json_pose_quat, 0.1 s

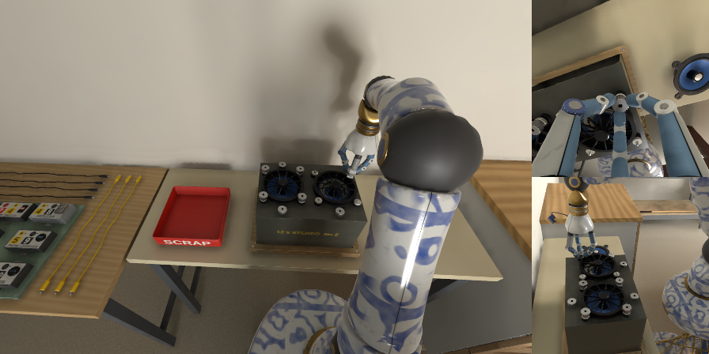R 536 -84 211, 0 0 -100, -75 -66 0, 19, tips 0 -17 146, 14 10 146, -16 8 147. Base. Camera 20 155 711, 69 4 -73, 5 -100 0
{"arm": {"position": [0.536, -0.084, 0.211], "rotation": [0.001, -0.911, 0.412, -0.001], "gripper": 0.019, "thumb": [0.000, -0.017, 0.146], "index": [0.014, 0.010, 0.146], "middle": [-0.016, 0.008, 0.147]}, "base": [0.000, 0.000, 0.000]}

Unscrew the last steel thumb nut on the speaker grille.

{"arm": {"rotation": [0.001, -0.988, 0.155, -0.001], "gripper": 0.003, "thumb": [0.000, 0.000, 0.137], "index": [-0.006, -0.004, 0.133], "middle": [0.008, -0.003, 0.132]}}
